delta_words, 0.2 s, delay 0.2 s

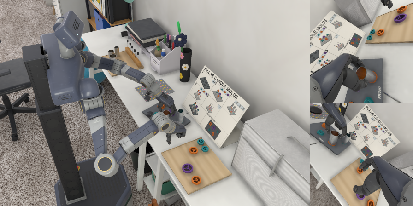R 85 1161 1089, 0 100 1, 70 -1 72, 57, tips 15 10 125, 23 82 125, 7 82 125, -10 40 66, -21 39 59. L 52 1232 1352, 0 100 0, -96 0 27, 39, tips 15 -19 124, 24 -73 125, 7 -73 125, -10 -42 56, -22 -42 51. Base. Camera 1323, -1 65 76, 100 1 0

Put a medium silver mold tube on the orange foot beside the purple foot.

R right 0 tipaway 0 close 1t500500500i500500500m500500500r500500500l500501500 L right 0 ccw 1 open 9t500504500i500495500m500495500r500500500l500500500 B500500500
